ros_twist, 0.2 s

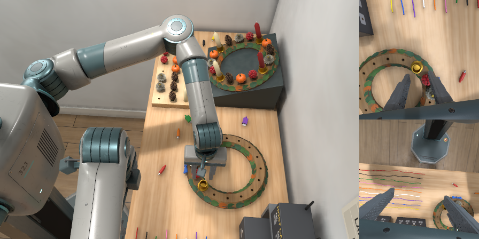R 413 -103 377, 0 0 -100, 0 100 0, 128. L 587 121 97, 0 0 -100, -100 -8 0, 47. Base. Camera 577 -341 1091, -9 57 -82, 99 14 -1

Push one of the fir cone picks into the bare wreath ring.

right_twist: {linear: {x: -0.002, y: 0.000, z: 0.001}, angular: {x: 0.00, y: 0.00, z: 0.00}}
right_gripper: {position: 0.128}
left_twist: {linear: {x: -0.089, y: 0.196, z: 0.092}, angular: {x: -0.01, y: -0.02, z: -0.44}}
left_gripper: {position: 0.047}
cmd_vel: {linear: {x: 0.000, y: 0.000}, angular: {z: 0.00}}
